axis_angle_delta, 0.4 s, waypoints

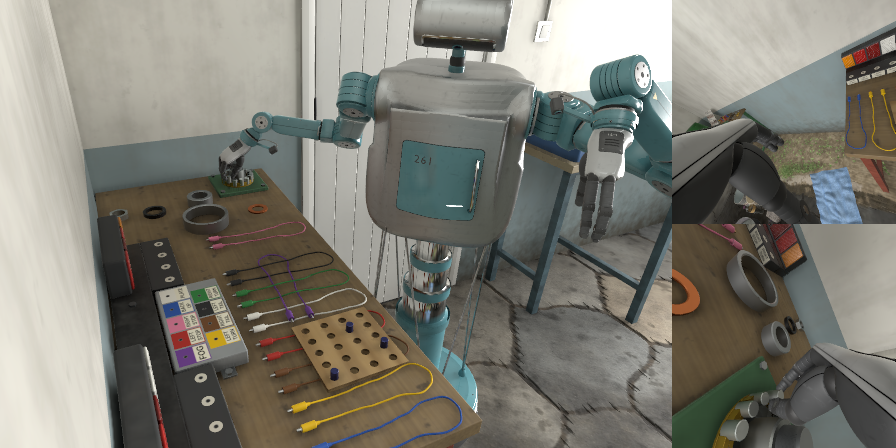R -71 -705 902, -17 -30 -94, 82 -57 4, 3, tips 15 34 124, 16 60 125, 6 45 63. L 489 265 1215, 0 0 -100, -100 0 0, 96, tips 15 12 123, 21 -106 124, 4 -106 125. Base. Camera 1286 83 1578, -84 -25 -49, -30 95 3

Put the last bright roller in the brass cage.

right position: -0.2 0.0 -0.5; rotation: 0.87 0.48 -0.04 0.5; gripper: 0.0; thumb: 0.1 1.1 -0.3; index: 0.2 -1.1 -0.4; middle: 0.0 0.0 0.0
left position: 0.0 -0.1 0.0
base: 0.0 0.0 0.0
